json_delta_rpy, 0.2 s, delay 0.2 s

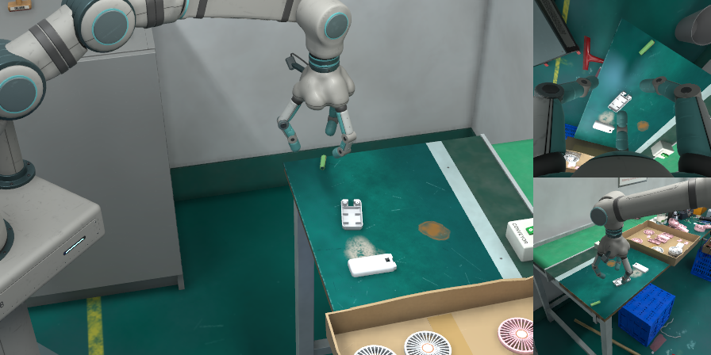R 376 633 131, 0 0 -100, 74 67 0, 78, tips 0 -56 179, 39 22 176, -39 22 176. Camera 1148 -644 1201, -46 64 -61, 83 56 -3

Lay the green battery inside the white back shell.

{"arm": {"position": {"x": -9.3, "y": 17.4, "z": -10.4}, "rotation": {"roll": -0.3, "pitch": -0.1, "yaw": -2.8}, "grip": 0.24, "thumb": {"thumb_x": 0.0, "thumb_y": 6.4, "thumb_z": -10.3}, "index": {"index_x": -3.1, "index_y": -2.1, "index_z": -0.4}, "middle": {"middle_x": 4.8, "middle_y": -2.1, "middle_z": -0.4}}}
